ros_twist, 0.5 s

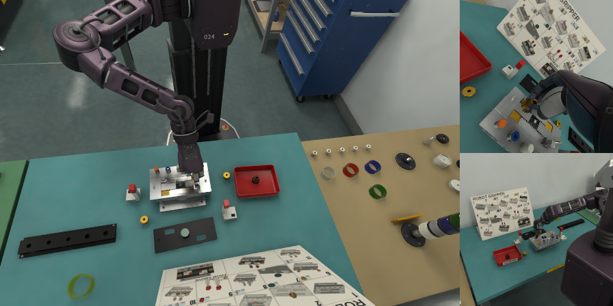R 537 -212 130, 0 0 -100, 100 -7 0, 8, tips 13 29 104, 20 49 105, 5 51 105, -8 35 47, -18 35 43. Base. Camera 831 -291 749, -45 28 -85, 37 92 10

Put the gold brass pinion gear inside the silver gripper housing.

twist: {linear: {x: -0.007, y: -0.085, z: -0.044}, angular: {x: -0.01, y: 0.01, z: 0.00}}
gripper: {position: 0.000}
thumb: {thumb_x: 0.000, thumb_y: 0.000, thumb_z: 0.000}
index: {index_x: 0.000, index_y: 0.000, index_z: 0.000}
middle: {middle_x: 0.000, middle_y: 0.000, middle_z: 0.000}
ring: {ring_x: 0.000, ring_y: 0.000, ring_z: 0.000}
little: {little_x: 0.000, little_y: 0.000, little_z: 0.000}
cmd_vel: {linear: {x: 0.000, y: 0.000}, angular: {z: 0.000}}
